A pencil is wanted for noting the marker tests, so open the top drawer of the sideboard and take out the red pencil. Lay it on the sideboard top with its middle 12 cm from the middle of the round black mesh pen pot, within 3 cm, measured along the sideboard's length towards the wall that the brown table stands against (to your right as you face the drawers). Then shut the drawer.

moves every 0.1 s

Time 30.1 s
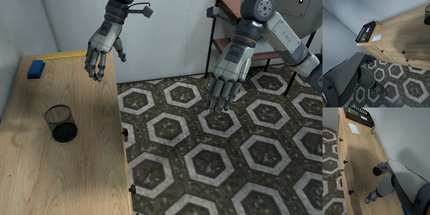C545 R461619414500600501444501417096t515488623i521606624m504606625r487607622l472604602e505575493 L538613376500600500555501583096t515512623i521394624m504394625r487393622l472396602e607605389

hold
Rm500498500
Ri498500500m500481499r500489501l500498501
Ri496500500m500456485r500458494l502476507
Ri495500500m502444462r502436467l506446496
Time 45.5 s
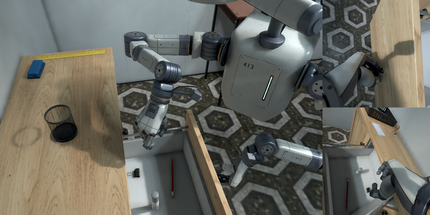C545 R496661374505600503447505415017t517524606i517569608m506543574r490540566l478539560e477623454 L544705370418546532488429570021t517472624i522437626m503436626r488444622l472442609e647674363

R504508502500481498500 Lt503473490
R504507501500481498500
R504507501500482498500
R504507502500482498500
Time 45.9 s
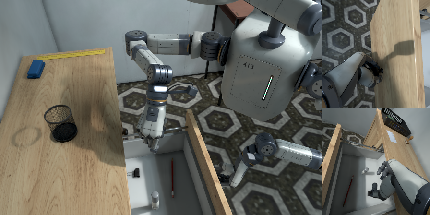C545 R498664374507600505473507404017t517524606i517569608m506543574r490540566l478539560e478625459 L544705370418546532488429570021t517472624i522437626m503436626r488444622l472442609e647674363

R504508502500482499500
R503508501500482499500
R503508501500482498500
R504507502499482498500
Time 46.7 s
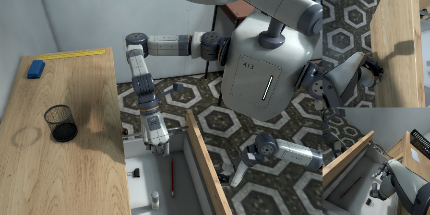C545 R501671376508599510529507404017t517524606i517569608m506543574r490540566l478539560e478628459 L544705370418546532488429570021t517472624i522437626m503436626r488444622l472442609e647674363

R504508501500481498500
R503508501500481498500
R503507501500482499500
R503508501500482499500
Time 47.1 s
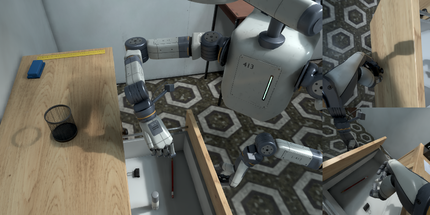C545 R502675376507599512554506416017t517524606i517569608m506543574r490540566l478539560e478631455 L544705370418546532488429570021t517472624i522437626m503436626r488444622l472442609e647674363

R503508501500482499500
R503508501500482499500
R503508501500481499500
R504511501500482498500
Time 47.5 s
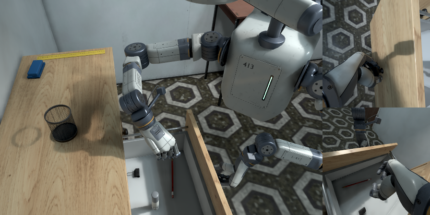C545 R504678377506599514576505435017t517524606i517570608m506543574r490540566l479539560e478634450 L544705370418546532488429570021t517472624i522437626m503436626r488444622l472442609e647674363

R505514502500484499500
R506522502500486499500e502507489
R507529502501487499500e503510489
R506532502500487499500e504513488
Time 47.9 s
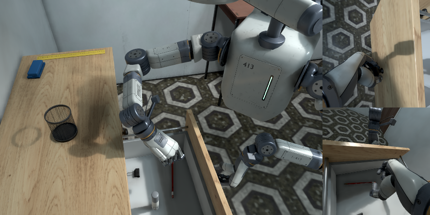C545 R506688378505599516588503453017t517524606i517570608m506543574r490540566l478539560e479637444 L544705370418546532488429570021t517472624i522437626m503436626r488444622l472442609e647674363

R505533502500487499500e505514488
R504533501500487499500e506514486
R504533500500487500500e507514485
R505533500500488500500e507513485
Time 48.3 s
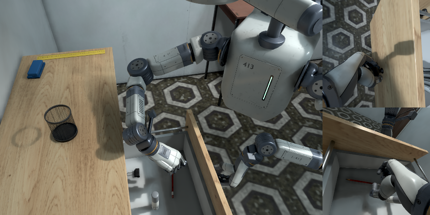C545 R508703378503599517596502473017t517524606i517570608m506543574r490540566l478539560e482644438 L544705370418546532488429570021t517472624i522437626m503436626r488444622l472442609e647674363

R505532501500488499500
R504532501500487499500
R503531500500488499500
R503524500500491499500
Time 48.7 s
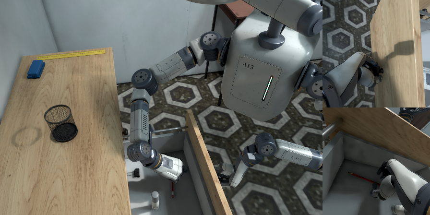C545 R510717379501598518600500491017t517524606i517570608m506543574r490540566l479539560e486650431 L544705370418546532488429570021t517472624i522437626m503436626r488444622l472442609e647674363

R503517501499494500500
R501509500499496500500
hold
R500499500
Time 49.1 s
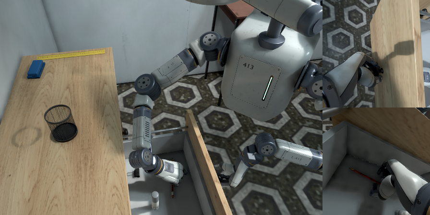C545 R510722379501599517600499498017t517524606i517570608m506543574r490540566l479539560e488653429 L544705370418546532488429570021t517472624i522437626m503436626r488444622l472442609e647674363

hold
hold
R501502502
R503504504
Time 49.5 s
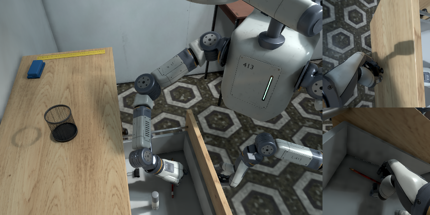C545 R510722379501599517600499498017t517524606i517570608m506543574r490540566l478539560e488653429 L544705370418546532488429570021t517472624i522437626m503436626r488444622l472442609e647674363

R503506504
R503507504
R502508503
R501508501
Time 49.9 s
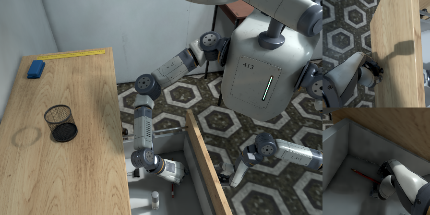C545 R512725381501599517600499498017t517524606i517570608m506543574r490540566l478539560e488654430 L544705370418546532488429570021t517472624i522437626m503436626r488444622l472442609e647674363

R500506500
R500504500
R500503500
R500503500
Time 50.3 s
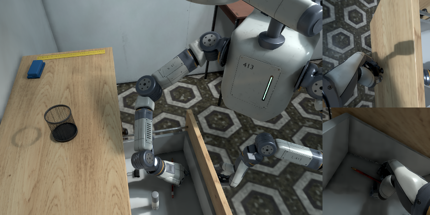C545 R512727381501599517600499498017t517524606i517570608m506543574r490540566l478539560e489655430 L544705370418546532488429570021t517472624i522437626m503436626r488444622l472442609e647674363

R500503500
R501502500
hold
R500501501
Rt499500500
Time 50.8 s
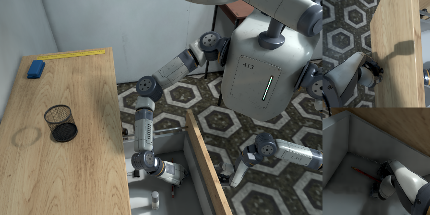C545 R512728381501599517600499498017t517524606i517569608m506543574r490540566l478539560e489655430 L544705370418546532488429570021t517472624i522437626m503436626r488444622l472442609e647674363

hold
Rt500505501i500495500
R500502500
Rt501504500i501495500
Ri501495500
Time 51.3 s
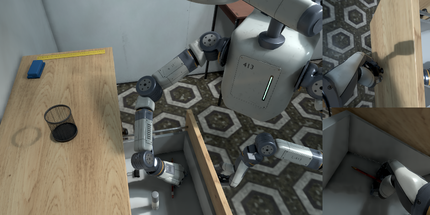C545 R511728381501599517600500498011t518528606i518565608m506543574r490540566l479539560e489655430 L544705370418546532488429570021t517472624i522437626m503436626r488444622l472442609e647674363

Rt500502500i501495500
Rt500502500i500495500
Rt500503500i500495500
Rt500504500i500495500
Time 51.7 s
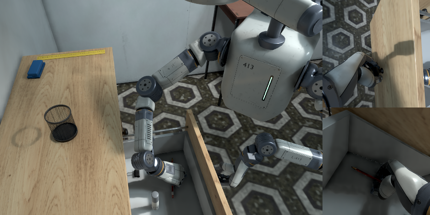C545 R512728381501599517600499498006t518531606i518559608m506543574r490540566l478539560e489655430 L544705370418546532488429570021t517472624i522437626m503436626r488444622l472442609e647674363

Ri501495500
Rt500504500i501495500
Ri501495500
Rt500503501i500495500
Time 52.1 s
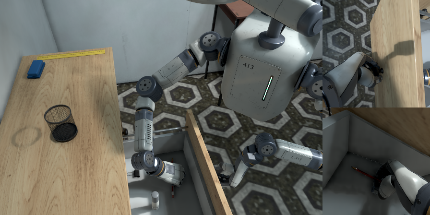C545 R512728381501599517600499498000t518535606i519554608m506543574r490540566l478539560e489656430 L544705370418546532488429570021t517472624i522437626m503436626r488444622l472442609e647674363

Rt500499500i499500500
Rt500501499i500499499m500500499l500500499
Rt500502498i500498498m501500497r500500497l501500497
hold
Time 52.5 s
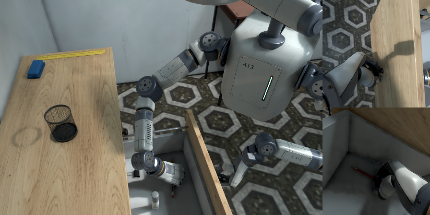C545 R512728381501599517600499498000t518535605i519553607m506543572r490540564l479539558e489656430 L544705370418546532488429570021t517472624i522437626m503436626r488444622l472442609e647674363

Rt500503499i500497499m500500497r500500497
Rm500500497r500500497l500500497
Ri501496499m500500497
R500502500m500500497r500500497
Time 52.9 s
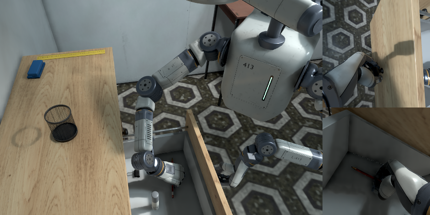C545 R512728381501599517600499498000t518535605i519553607m507543568r490540561l479539555e489656430 L544705370418546532488429570021t517472624i522437626m503436626r488444622l472442609e647674363

Rm500500497r500501498l500501498
hold
hold
R500498500i500497499m500501499r500501499l500501499
R501492499500501501500
